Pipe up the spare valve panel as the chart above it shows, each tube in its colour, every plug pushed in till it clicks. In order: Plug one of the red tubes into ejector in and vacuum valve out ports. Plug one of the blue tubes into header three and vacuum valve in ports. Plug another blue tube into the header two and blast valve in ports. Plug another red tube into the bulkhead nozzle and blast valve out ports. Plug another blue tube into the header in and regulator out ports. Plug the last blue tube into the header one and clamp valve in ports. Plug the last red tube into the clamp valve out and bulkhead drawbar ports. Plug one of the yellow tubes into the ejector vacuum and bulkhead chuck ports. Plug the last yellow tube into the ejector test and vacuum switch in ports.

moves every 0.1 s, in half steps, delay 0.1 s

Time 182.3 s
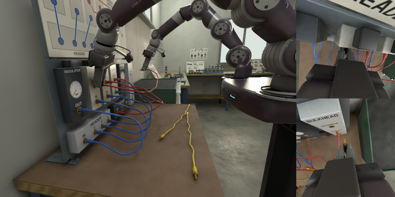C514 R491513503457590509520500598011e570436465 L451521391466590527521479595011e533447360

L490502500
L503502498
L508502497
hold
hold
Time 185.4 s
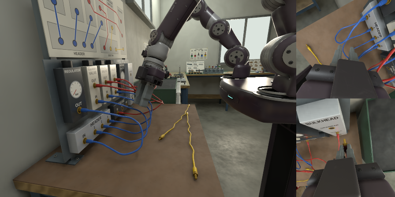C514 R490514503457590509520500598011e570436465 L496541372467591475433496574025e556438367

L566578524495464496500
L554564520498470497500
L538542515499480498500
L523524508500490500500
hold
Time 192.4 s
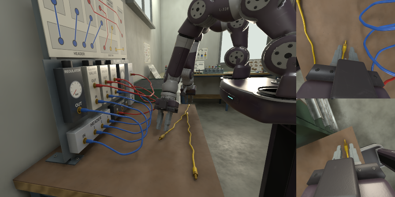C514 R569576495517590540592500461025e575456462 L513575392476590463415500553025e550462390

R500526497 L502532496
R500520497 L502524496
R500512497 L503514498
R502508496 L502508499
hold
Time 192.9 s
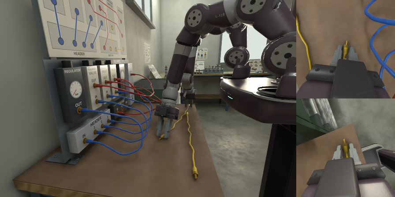C514 R568580495517590541592500462025e573461463 L513580392476590463416500554026e548466391

hold
R502500499500500500475 L500502497500500500475
hold
hold
R500500497
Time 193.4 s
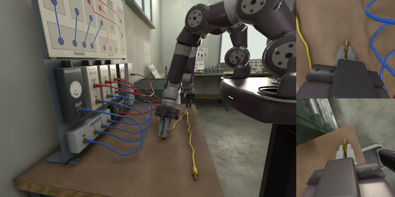C514 R569580495516590541592500462012e573461463 L513580392476590463416500554012e548466391

L499502498
R500494497 L499498498
R498484497 L498488501
R488466497497494500500e515474489 L503470508503504500500
R479448498496486498500 L507450517504508502500
R464430501493474497500 L509434530505514504500
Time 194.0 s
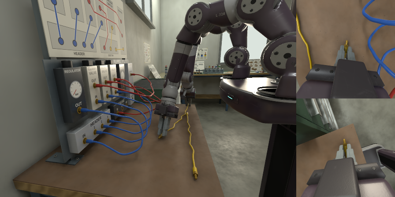C514 R566574495515590540594499466012e576455461 L513575394474590465417498556012e551461390

R445418505489464495500 L509422543507520503500
R431416510485458496500 L509414553508524501500
R422418515483452497500 L507410561510528503500
R419428514483448500500 L503414569511532505500
R418440513484448505500 L498418576514536505500
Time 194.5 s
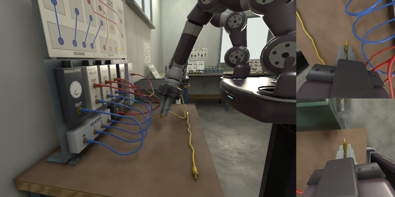C514 R548553498502595532600495506012e576438461 L515553409464591480433491574012e562446386

R417454511483448507500 L490428581514538505500
R417464511483448510500 L483438589514540505500
R414476511483448515500 L473448596515542507500
R417488511483448517500 L465462599516542508500
R417498508484448519500 L458476599516542508500
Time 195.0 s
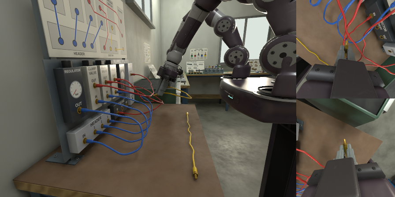C514 R527545501484597516589507546012e573436467 L510538431458591503461479590012e564442386

R417506508485450521500 L452488601516542505500
R419518507486450525500 L447504598516540505500
R421528507488450528500 L442518591515538507500
R423540506492452530500 L442530584513534508500
R426548507492454530500 L441538579513532508500
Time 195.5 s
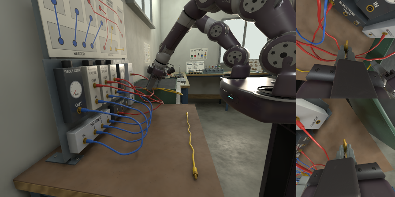C514 R504551504461592491552530580012e565449478 L496540460460586531499466594012e554452395

R435550505494458529500 L444538570512528506500
R445544503494464526500 L451534558511524505500
R463530500497474520500 L467524539510518503500
R480518497498484511500 L482516523507510503500
R495506496499492506500 L493506507503504500500
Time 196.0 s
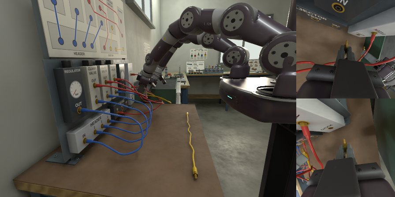C514 R490561505450582474521541589012e559466487 L485548474464582545519459589012e545467401

hold
hold
hold
hold
hold
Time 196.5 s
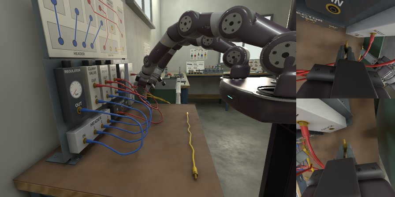C514 R490561505449582473519541589012e559467487 L484548475465582545519459589012e544468401

L502498496
hold
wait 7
R488500484
R474502472
R467504462
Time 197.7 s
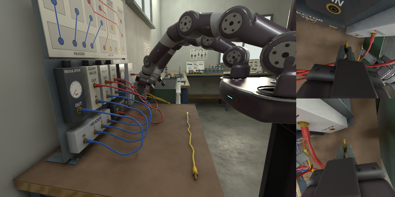C514 R487562503449582473519541589012e557468486 L484548474465582545519459589012e544468401

R469504461
R472502468
R475500476500500500500
R478498486
R480498492
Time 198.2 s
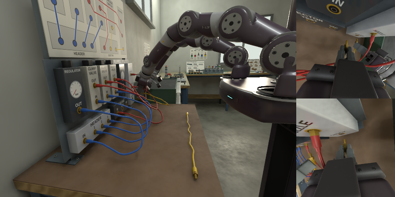C514 R480563496450582473519541589012e553470482 L484548474465582545519459589012e544468401

R482498498
R484498502
R484496502
R484496502
R480500502 L500498497
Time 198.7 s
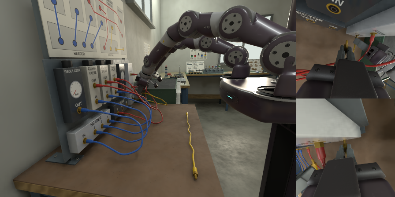C514 R475563496450582473519541589012e551473482 L485548474465582545519459589012e544468401

R478500504
R475500503
R469500505
R463500507
R463500507
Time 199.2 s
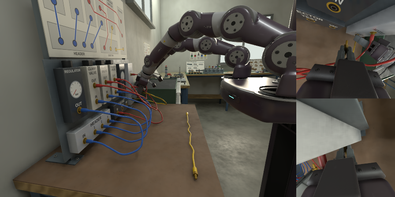C514 R473563497452583471519542589012e549477482 L485548474465582545519459589012e544468401

R463500507504504505500
R466500507
R475500506
R485500503
R496500501
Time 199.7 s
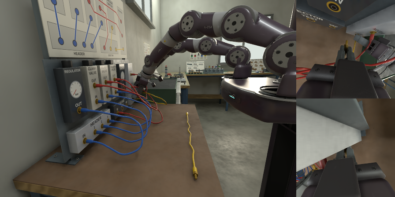C514 R473563497452583472519542589012e549477482 L485548474465582545519459589012e544468401

R505500496
R505500496
R505498496
hold
hold
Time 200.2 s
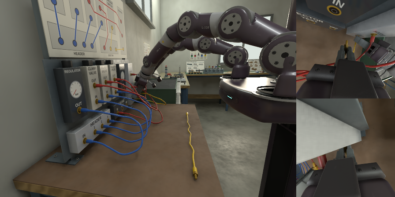C514 R473563497450582473519541589012e550474482 L484548474465582545519459589012e544468401

R505500496501500502513
hold
hold
hold
R500498497
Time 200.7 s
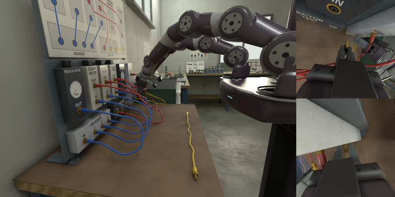C514 R474563497450582473519541589025e550474482 L484548474465582545519459589012e544468401

R503494498
R507490500
R518484502500502497500
R534480503501506492500
R561482503503512483500
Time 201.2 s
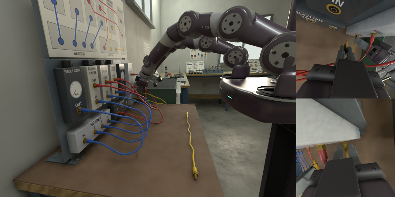C514 R479560497452584475523540589025e552470481 L484548474465582545519459589012e544468401

R586488499501518474500
R610496495501524464500
R622506491504528458500
R627510485507532458500
R628512479508534460500
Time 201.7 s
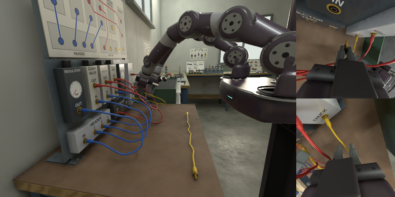C514 R508561496476596487555525580025e560455477 L484548474465582545519459589012e544468401

R625512471511534465500
R622512464517536468500
R618512454521538475500
R610510450524538482500
R591508449523536491500
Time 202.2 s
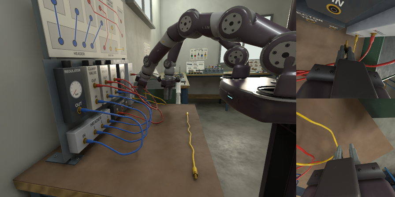C514 R538565486496600508582499558025e565444468 L484548474465582545519459589012e544468401

R572508446522534499500
R561508441521534505500
R553508437521534512500 L502498496501500502500
R546508434520534518500e583528420 L502496496e500498500
R536510437518532522500e541516461 Le498502501
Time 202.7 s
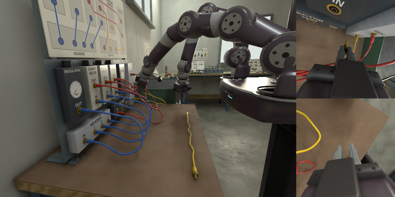C514 R552567470491596528595500530025e582447449 L484548474464582545519459589012e544467401

R526508444516530523500
R516506457510522517500e517510463
R512502472507514513500e506504478
R508500484e496500491
Re499500498
